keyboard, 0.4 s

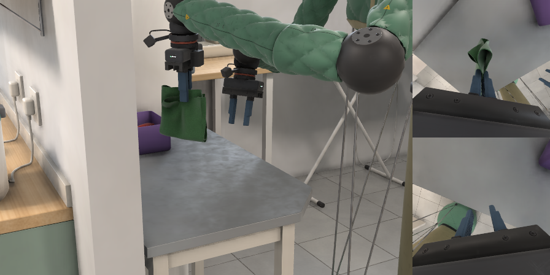R 88 467 1673, -14 96 -24, -87 0 49, 36. L -56 328 1403, 0 100 2, 42 -2 91, 4. Base. Camera 560, 0 30 96, 100 2 0

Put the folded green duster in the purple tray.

R> w1 L> a45 r3 w55 k5 e9 j5 x2
